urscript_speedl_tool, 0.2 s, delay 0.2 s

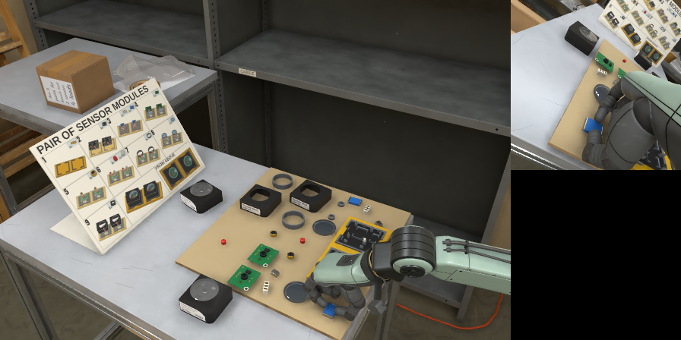R 128 816 646, -3 100 2, -81 -4 59, 6, tips 23 37 129, 24 73 131, 8 52 82, -14 49 73. Base. Camera 829, -2 58 82, 100 3 0

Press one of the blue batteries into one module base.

speedl(in_tool([0.000, 0.001, -0.031, 0.00, 0.00, 0.00]), a=5)
rq_move(255)
set_thumb([0.000, 0.000, 0.000])
set_index([0.000, 0.000, 0.000])
set_middle([0.000, 0.006, -0.008])
set_ring([0.000, 0.005, -0.014])
set_base([0.000, 0.000, 0.00])
